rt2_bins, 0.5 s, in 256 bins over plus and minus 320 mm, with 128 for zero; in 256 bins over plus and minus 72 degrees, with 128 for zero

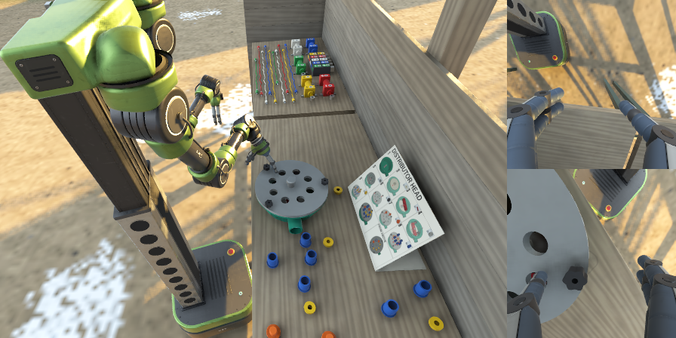R 399 155 944, 0 1 -100, -72 69 1, 126, tips 0 -74 146, 12 73 146, -12 74 147. L 264 490 1037, 0 0 -100, 22 98 0, 79, tips 0 49 145, 12 -47 147, -12 -48 147. Base. Camera 181 -748 1888, 13 68 -72, 96 -26 -7

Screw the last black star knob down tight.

0 111 141 128 127 127 128 0 128 128 128 128 128 128 128 128 128 128 128 128 128 128 128 94 128 128 128 128 128 128 128 128 128 128 128 128
